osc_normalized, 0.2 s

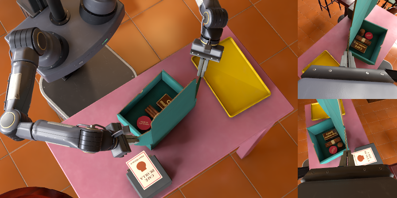R 616 -187 215, 28 55 -79, 91 -41 3, 2. L 615 166 217, 28 -55 -78, -91 -42 -4, 2. Base. Camera 960 -419 1813, -24 22 -94, 72 69 -2

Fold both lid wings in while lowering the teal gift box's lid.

[-0.058, 0.030, -0.004, 0.015, -0.016, -0.216, 1.00, -0.055, -0.026, -0.006, -0.016, -0.014, 0.223, 1.00, 0.000, 0.000, 0.000]
